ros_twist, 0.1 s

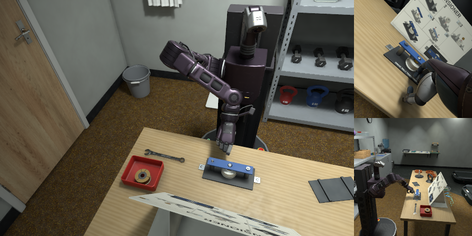R 454 1 37, 5 1 -100, 100 5 5, 14, tips 14 21 90, 14 58 92, 5 37 62, -9 34 55, -18 33 50. Base. Camera 1013 40 771, -65 -27 -71, -32 95 -8

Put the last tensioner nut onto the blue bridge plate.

twist: {linear: {x: -0.054, y: -0.049, z: -0.056}, angular: {x: -0.01, y: 0.02, z: 0.04}}
gripper: {position: 0.014}
thumb: {thumb_x: 0.000, thumb_y: 0.000, thumb_z: 0.000}
index: {index_x: 0.000, index_y: 0.000, index_z: 0.000}
middle: {middle_x: 0.000, middle_y: 0.000, middle_z: 0.000}
ring: {ring_x: 0.000, ring_y: 0.000, ring_z: 0.000}
little: {little_x: 0.000, little_y: 0.000, little_z: 0.000}
cmd_vel: {linear: {x: 0.000, y: 0.000}, angular: {z: 0.00}}
